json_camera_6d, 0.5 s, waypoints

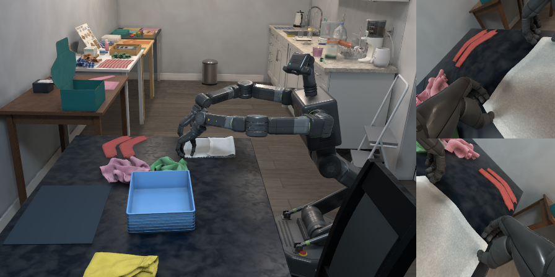R -114 -7 2325, 4 93 37, -96 14 -24, 28, tips 15 26 124, 21 69 125, 4 69 125, -12 69 122, -28 70 109. L -105 77 2109, 5 93 37, 97 5 -24, 28, tips 15 -25 125, 21 -68 125, 4 -69 125, -12 -69 122, -27 -71 110. Base. Camera 1632, 2 -93 -37
{"right": {"position": [-0.114, -0.007, 2.325], "rotation": [0.270, 0.342, -0.900, -0.962, 0.138, -0.236], "gripper": 0.028, "thumb": [0.015, 0.026, 0.124], "index": [0.021, 0.069, 0.125], "middle": [0.004, 0.069, 0.125], "ring": [-0.012, 0.069, 0.122], "little": [-0.028, 0.070, 0.109]}, "left": {"position": [-0.105, 0.077, 2.109], "rotation": [0.241, -0.368, 0.898, 0.969, 0.048, -0.241], "gripper": 0.028, "thumb": [0.015, -0.025, 0.125], "index": [0.021, -0.068, 0.125], "middle": [0.004, -0.069, 0.125], "ring": [-0.012, -0.069, 0.122], "little": [-0.027, -0.071, 0.110]}, "base": [0.000, 0.000, 0.000]}

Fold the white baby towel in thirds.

{"right": {"position": [-0.114, -0.003, 2.327], "rotation": [0.270, 0.341, -0.900, -0.962, 0.139, -0.236], "gripper": 0.008, "thumb": [0.016, 0.039, 0.121], "index": [0.021, 0.061, 0.124], "middle": [0.004, 0.065, 0.124], "ring": [-0.012, 0.062, 0.122], "little": [-0.028, 0.064, 0.109]}, "left": {"position": [-0.104, 0.083, 2.112], "rotation": [0.241, -0.367, 0.898, 0.969, 0.047, -0.241], "gripper": 0.010, "thumb": [0.016, -0.039, 0.121], "index": [0.021, -0.061, 0.124], "middle": [0.004, -0.065, 0.124], "ring": [-0.012, -0.063, 0.122], "little": [-0.027, -0.065, 0.110]}, "base": [0.000, 0.000, 0.000]}
